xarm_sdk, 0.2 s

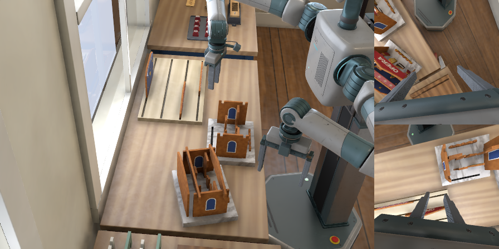R 500 -160 196, 1 0 -100, 55 83 0, 44. L 399 446 257, 0 0 -100, -81 58 0, 128. Base. Camera 878 1407 1343, -13 -75 -65, -99 15 3
right.set_servo_cartesian([500.2, -159.8, 195.5, 179.8, 0.2, 146.4])
right.set_gripper_position(293)
left.set_servo_cartesian([399.4, 445.5, 257.4, -179.8, 0.1, -125.7])
left.set_gripper_position(850)
base.move(0.0, 0.0, 0.0)

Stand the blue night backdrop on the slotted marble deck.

right.set_servo_cartesian([555.2, -217.2, 194.8, 179.3, 0.7, 131.4])
left.set_servo_cartesian([399.4, 445.7, 257.4, -179.9, 0.1, -125.7])
base.move(0.0, 0.1, 0.0)
